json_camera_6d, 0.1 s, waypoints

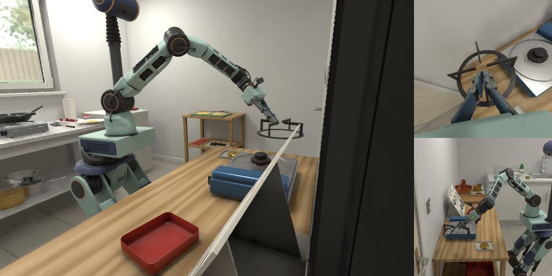R 298 -82 1004, 52 79 -32, -70 18 -69, 3. Base. Camera 354, -2 -97 -24
{"arm": {"position": [0.298, -0.082, 1.004], "rotation": [0.487, -0.580, -0.653, -0.705, 0.180, -0.686], "gripper": 0.003}, "base": [0.000, 0.000, 0.000]}

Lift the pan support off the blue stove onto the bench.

{"arm": {"position": [0.302, -0.064, 1.016], "rotation": [0.495, -0.586, -0.642, -0.688, 0.186, -0.701], "gripper": 0.000}, "base": [0.000, 0.000, 0.000]}
